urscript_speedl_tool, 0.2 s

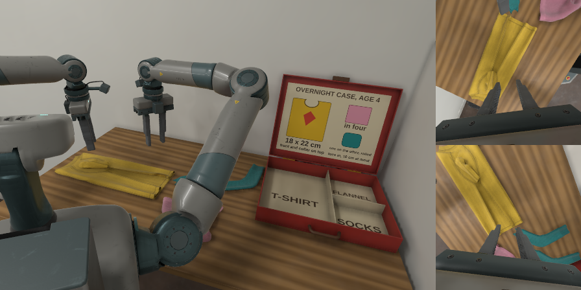R -200 483 898, 0 100 0, 81 0 58, 43. L -408 475 840, 5 100 6, 31 4 -95, 44. Base. Camera 651, 3 48 88, 100 -6 0

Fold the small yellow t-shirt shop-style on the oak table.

speedl(in_tool([0.004, 0.056, 0.048, 0.01, 0.00, 0.71]), a=5) # right
rq_move(169) # right
speedl(in_tool([0.105, 0.096, 0.039, 0.04, 0.08, -0.59]), a=5) # left
rq_move(168) # left
set_base([0.000, 0.000, 0.00])
